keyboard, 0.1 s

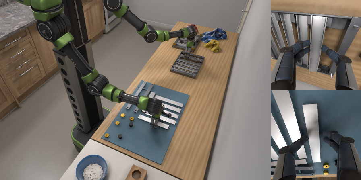R 128 1012 765, 1 100 0, -43 1 -90, 39, tips 0 -29 146, 12 27 147, -12 27 147. L 452 1004 1470, -6 97 -23, 46 23 86, 27, tips 0 22 145, 12 -22 146, -12 -22 147. Base. Camera 1904, 0 69 72, 100 0 0

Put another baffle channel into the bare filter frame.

R> w1 x1 L> f1 x15
